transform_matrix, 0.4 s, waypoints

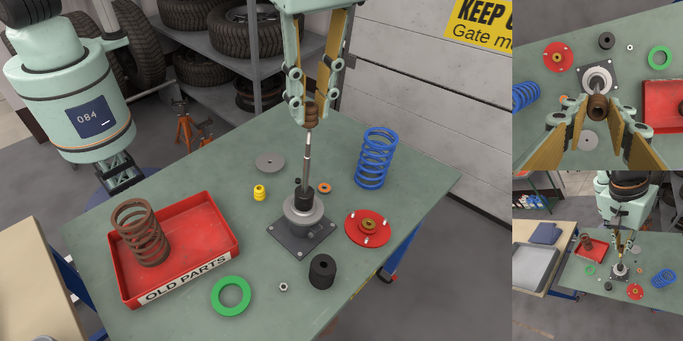R 859 234 373, 1 0 -100, -39 -92 0, 30. Camera 1141 -109 665, -56 43 -71, 66 75 -6
matrix: 0.922 -0.386 0.006 0.859 -0.386 -0.922 0.002 0.234 0.005 -0.004 -1.000 0.373; gripper: 0.030

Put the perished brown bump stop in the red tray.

matrix: 0.926 -0.378 0.005 0.823 -0.378 -0.926 0.001 0.207 0.004 -0.002 -1.000 0.389; gripper: 0.027
